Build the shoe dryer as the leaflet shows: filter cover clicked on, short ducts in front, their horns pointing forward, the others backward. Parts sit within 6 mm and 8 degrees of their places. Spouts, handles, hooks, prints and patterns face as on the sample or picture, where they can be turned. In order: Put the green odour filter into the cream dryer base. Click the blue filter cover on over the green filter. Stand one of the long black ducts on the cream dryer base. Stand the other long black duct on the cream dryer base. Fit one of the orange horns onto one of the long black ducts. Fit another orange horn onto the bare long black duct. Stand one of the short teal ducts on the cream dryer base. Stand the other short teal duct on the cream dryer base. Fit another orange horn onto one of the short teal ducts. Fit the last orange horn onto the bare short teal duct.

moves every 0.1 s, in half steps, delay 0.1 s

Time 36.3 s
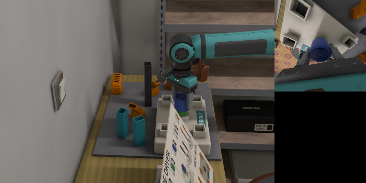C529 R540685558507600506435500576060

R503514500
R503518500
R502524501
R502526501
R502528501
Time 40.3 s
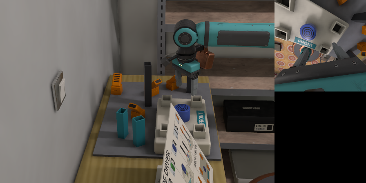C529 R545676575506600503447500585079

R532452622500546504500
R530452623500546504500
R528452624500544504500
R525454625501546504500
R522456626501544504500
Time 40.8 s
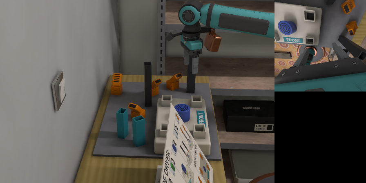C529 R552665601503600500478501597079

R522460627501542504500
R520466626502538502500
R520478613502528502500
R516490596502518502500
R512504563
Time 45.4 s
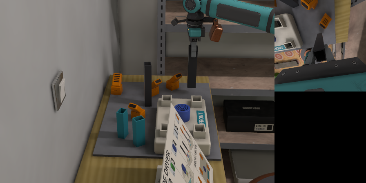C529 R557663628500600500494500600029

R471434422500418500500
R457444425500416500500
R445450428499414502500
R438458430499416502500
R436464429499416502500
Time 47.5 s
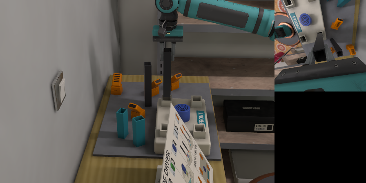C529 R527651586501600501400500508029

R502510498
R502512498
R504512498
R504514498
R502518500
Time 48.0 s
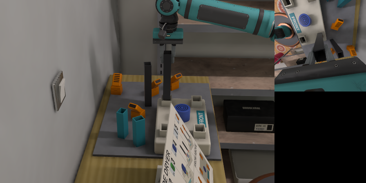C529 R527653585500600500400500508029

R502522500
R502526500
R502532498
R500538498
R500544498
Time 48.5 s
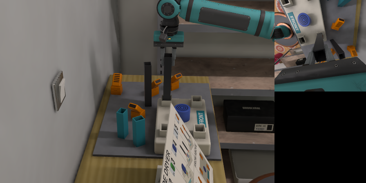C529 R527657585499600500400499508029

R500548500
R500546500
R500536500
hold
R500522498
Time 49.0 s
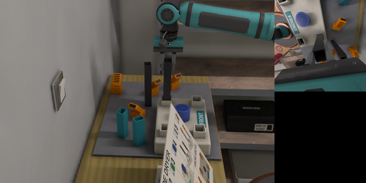C529 R527661586499600500400499508029

hold
hold
R500522498498500498527
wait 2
R506500500
R508482499
R506460500502500502500
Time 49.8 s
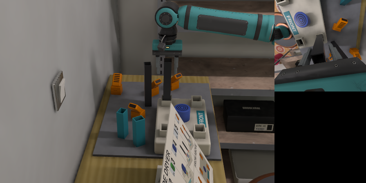C529 R527664585500600499400500508056

R504436500
R504420500
R498422506
R487432517500498500500
R471452536500494500500
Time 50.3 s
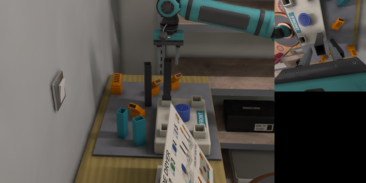C529 R527651586499600500400499508056

R452474560500490500500
R437502578500486500500
R428530588500484498500
R432550582500484498500
R444556568500486500500
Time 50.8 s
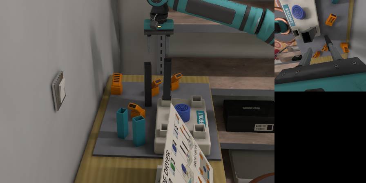C529 R515650600500600500400500499056

R461550549
R479536527
R491524514
hold
R502502500
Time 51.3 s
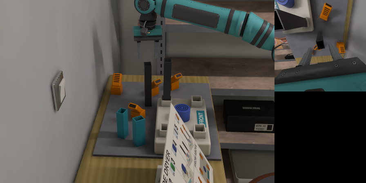C529 R508659609500600500400500494056

hold
hold
R502508498
R502520498
R502542498500498500500
R502558496
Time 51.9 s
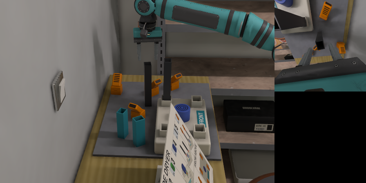C529 R508661609500600500400500494056

R502564496
R502560498
R502544498
R502532498
R502516498
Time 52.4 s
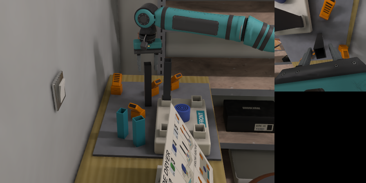C529 R508674609500600500400500494056

hold
hold
hold
R502496498500500500469
hold
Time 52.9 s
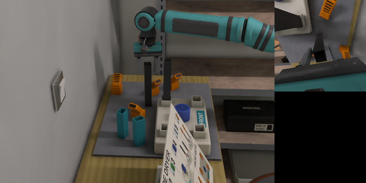C529 R508676609500600500400500494056

hold
hold
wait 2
R504486498500500500495
R502472496
R503454486
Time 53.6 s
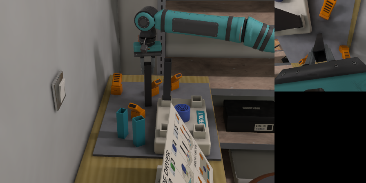C529 R508674609500600500400500494029

R502444470
R502438438
R504434408500502500500
R506436382500504500500
R510440372500508500500
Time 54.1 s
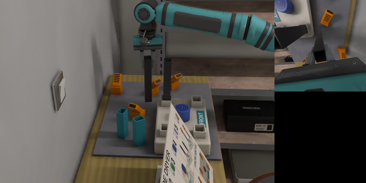C529 R508664598500600500400500494029

R517446369500508500500
R524452369500510500500
R536456371500508500500
R546460371500510500500
R550464370500510500500
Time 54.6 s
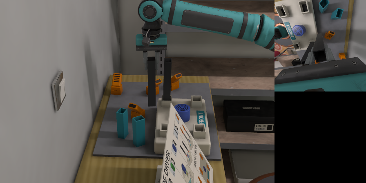C529 R512653571500600501400500500029

R549468370498510500500
R541470369498508500500
R535474372498506500500
R528478386500506500500
R522488406
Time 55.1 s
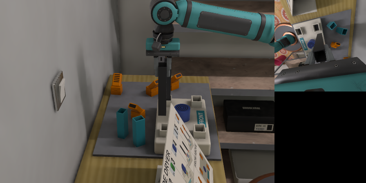C529 R520647544500600501400500507029

R514502441
R508516469
R503524490
R502524498
R502516500
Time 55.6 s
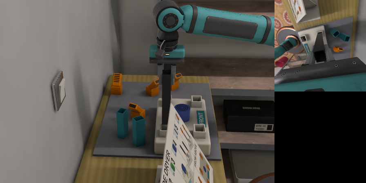C529 R523650533500600501400500508029

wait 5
R502496502
hold
hold
R502502502
R502506500498498500500
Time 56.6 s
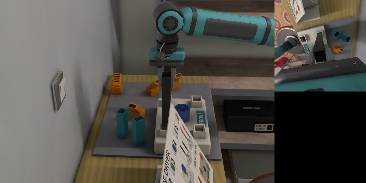C529 R523651533500600501400500508029

R502510500
R502512500
R502512500
R502514500
R502516500
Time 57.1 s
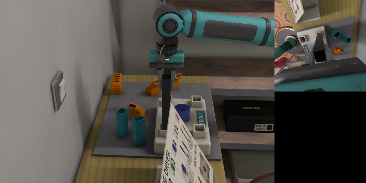C529 R523653533500600500400500507029

R504522500
R504524502
R502532500
R500538500
R500546500
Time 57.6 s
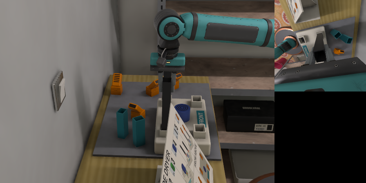C529 R523656534499600500400499507029

R500550500
R500550500
hold
hold
hold
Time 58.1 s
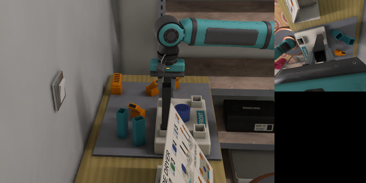C529 R523661533499600500400499507029

R502522500
hold
R502522500500500498539
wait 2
R504502502
R504490502
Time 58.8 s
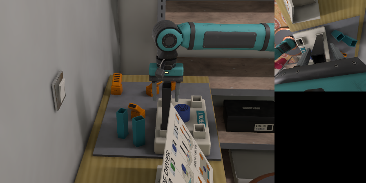C529 R523665533500600500400500507068

R502470502500500502500
R502446502
R504424502
R502418506
R494424522
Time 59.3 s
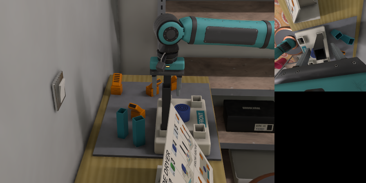C529 R523658534499600500400499507068

R485436545
R469456578
R457476605
R448500624
R447516630
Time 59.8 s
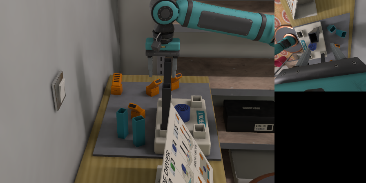C529 R517646547499600499400499507068

R445532628500502500500
R444540626500504500500
R444550624502506500500
R445556623502506500500
R446558619
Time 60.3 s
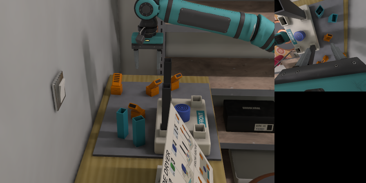C529 R505653574500600499400500509068

R445560618502504500500
R443562616502506500500
R444562616
R445560615500506500500
R444558616
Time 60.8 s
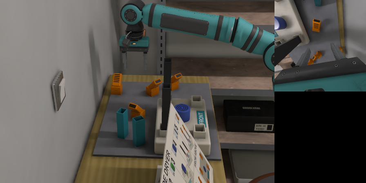C529 R494665597500600499401501513068

R442556616502506502500
R443556617
R442552619502506502500
R445548618
R448540607
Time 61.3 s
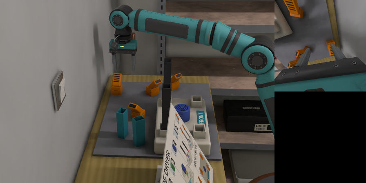C529 R481678622500600500401500516068

R458534590
R472526562
R486520535
R496510513
R500504502
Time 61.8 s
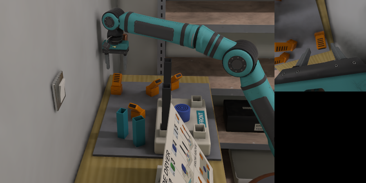C529 R473686640500600499401500517068

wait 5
R504496497
hold
R503494495
hold
R502496498
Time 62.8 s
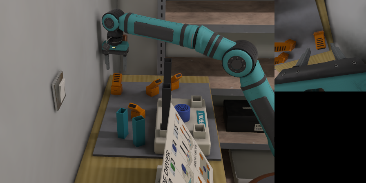C529 R473687640500600500401500517068

hold
hold
R502508498
R502520498500502500500
R502544498
R502562498
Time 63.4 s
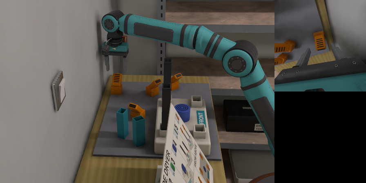C529 R472690640500600500402500518068

R504568497
R504562497
R504546497
R502532498
R502516498
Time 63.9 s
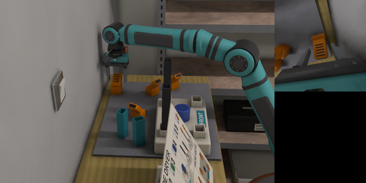C529 R472702640500600500402500518068

hold
hold
hold
R502496500502500500469
hold
hold
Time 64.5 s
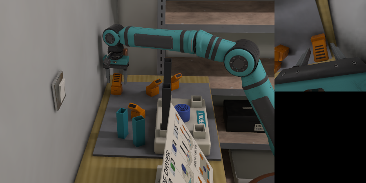C529 R472704640500600500402500518063

hold
R502496498500500500493
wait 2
R504484497
R504466497
R511436492500496500500
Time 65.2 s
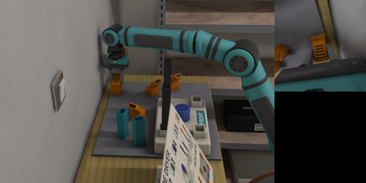C529 R472703640500600500402500518041

R522410484500490500500
R539394469500474500500
R556390455500458500500
R566396444500442500500
R569402440500434500500
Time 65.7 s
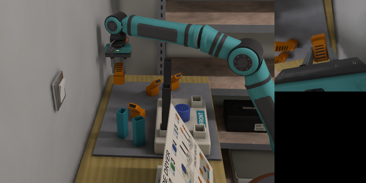C529 R479684635500600500400500501041

R568406438500430500500
R567406437500428500500
R565406436500428500500
R564406436500428500500
R561406434500428500500
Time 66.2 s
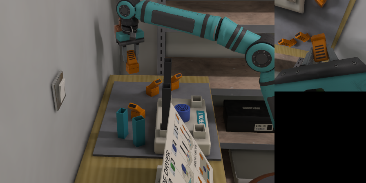C529 R492665622500600501413500451041

R559404433500428500500
R559404432498428499500
R557406430500428500500
R560412428500428500500
R562416423500430500500
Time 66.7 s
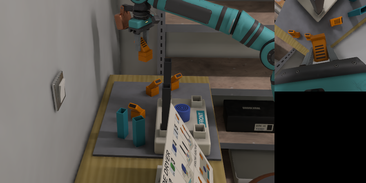C529 R504645608500600501450501414041

R568424413500436500500
R572436410498444501500
R571458414498460501500
R565478426498476500500
R544502450
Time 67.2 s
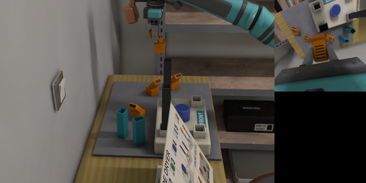C529 R518632590499600501489501401041

R525516471500496498500
R511524489
R504524496
R504516498
hold
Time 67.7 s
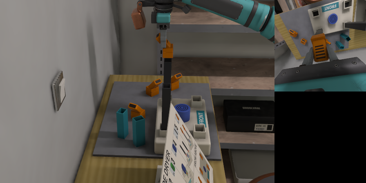C529 R523636586500600500492500400041

hold
hold
R502502500500500502500
R504506500500498504500
R504512500
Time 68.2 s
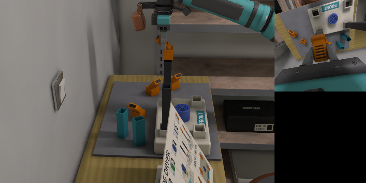C529 R523637586500600500492500400041

R504514498
R502516498
R502516498
R502516498
R502520500498500500500
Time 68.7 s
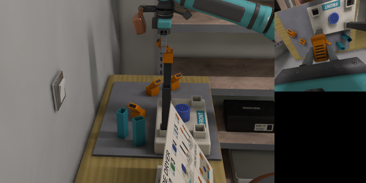C529 R523640586498600500493500400041

R500528500
R498534500498502498500
R498538498
R498540498
R500534498
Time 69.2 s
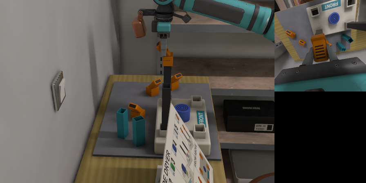C529 R523645586500600500492500400041

hold
hold
hold
R500518500500500500527
hold
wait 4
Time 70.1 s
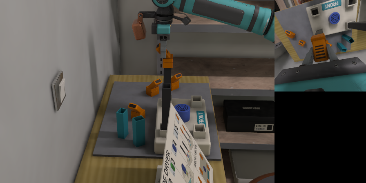C529 R522646586500600500492500400049

hold
R506494498
R504484498
R504464498
R504438500
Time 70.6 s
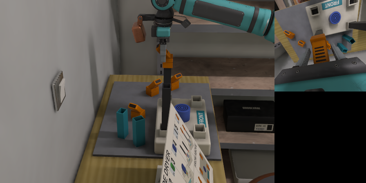C529 R522647586499600500492500400068

R504420500
R505420508500498502500
R508430521500492502500
R510448547500478502500
R511464573500460500500
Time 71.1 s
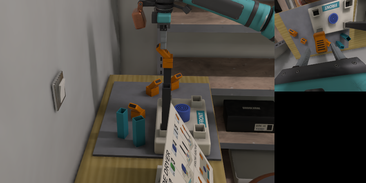C529 R523633588499600500495500400068

R505484590500442502500
R499502592500428502500
R492516586500420502500
R488526579500416502500
R484536573499414502500
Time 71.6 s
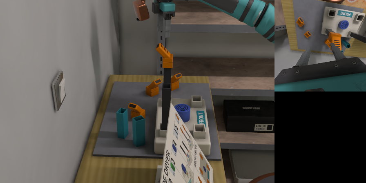C529 R523631604497600499534500406068

R481546567499414502500
R484554559499414502500
R485560553499416501500
R487566546497416503500
R488572539497416502500
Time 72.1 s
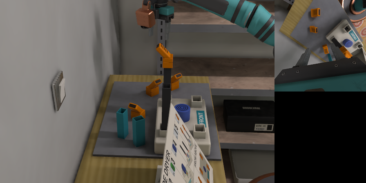C529 R519642620498600496586500449068

R491576531496416502500
R494580525498416501500
R497580521498416500500
R498582516498414500500
R498584512498414500500
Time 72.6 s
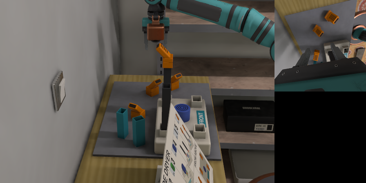C529 R517660626501600493600500509068

R500590510498416500500
R502594507498426499500
R502594505498442499500
R503582502498462499500
R502564501500480500500
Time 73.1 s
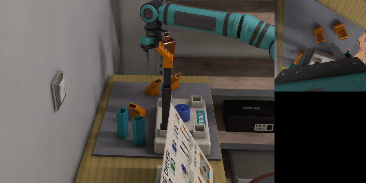C529 R516678628505600492582500557068

R503538500
R503518497
R503504497
hold
hold
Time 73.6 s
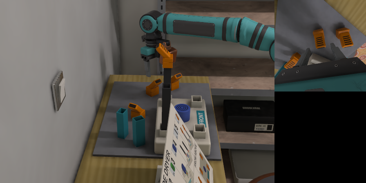C529 R516687629506600493577500564068

R501506498
R501520498
R501542498
R501560498
R501566498
R501560498
